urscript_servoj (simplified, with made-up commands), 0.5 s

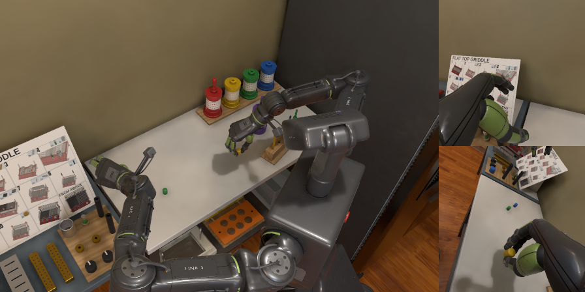R joints 112 89 -117 140 80 -49 10, 336 -241 988, 1 1 -100, 73 68 1, 8, tips 14 35 124, 24 58 125, 6 59 125, -10 42 56, -22 42 51. L joints 107 43 -113 108 30 -43 124, 606 93 1085, 39 -52 -76, -92 -25 -30, 80, tips 15 1 124, 23 -95 125, 6 -94 125, -10 -40 66, -22 -39 60. Torso joints 443. Base. Camera -28 694 2148, 28 -60 -75, -88 -48 5
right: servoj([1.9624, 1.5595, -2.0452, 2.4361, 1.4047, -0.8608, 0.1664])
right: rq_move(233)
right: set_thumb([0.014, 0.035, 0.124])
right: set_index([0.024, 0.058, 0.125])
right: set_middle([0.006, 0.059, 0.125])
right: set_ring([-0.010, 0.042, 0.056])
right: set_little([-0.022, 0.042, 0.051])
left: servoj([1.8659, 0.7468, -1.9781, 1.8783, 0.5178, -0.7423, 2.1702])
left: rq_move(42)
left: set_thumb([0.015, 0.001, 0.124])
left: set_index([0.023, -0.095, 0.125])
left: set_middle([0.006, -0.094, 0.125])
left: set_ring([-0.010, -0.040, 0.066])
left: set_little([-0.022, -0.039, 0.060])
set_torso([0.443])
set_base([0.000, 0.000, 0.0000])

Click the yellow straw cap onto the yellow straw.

right: servoj([2.0817, 1.9925, -1.8479, 2.2632, 1.8945, -1.3041, -0.5826])
right: rq_move(255)
right: set_thumb([0.016, 0.048, 0.119])
right: set_index([0.022, 0.050, 0.123])
right: set_middle([0.005, 0.054, 0.122])
right: set_ring([-0.011, 0.043, 0.056])
right: set_little([-0.021, 0.041, 0.052])
left: servoj([1.8637, 0.7438, -1.9788, 1.8727, 0.5181, -0.7404, 2.1696])
left: rq_move(41)
left: set_index([0.024, -0.095, 0.125])
left: set_middle([0.006, -0.095, 0.125])
left: set_little([-0.021, -0.039, 0.059])
set_base([0.000, 0.000, 0.0002])
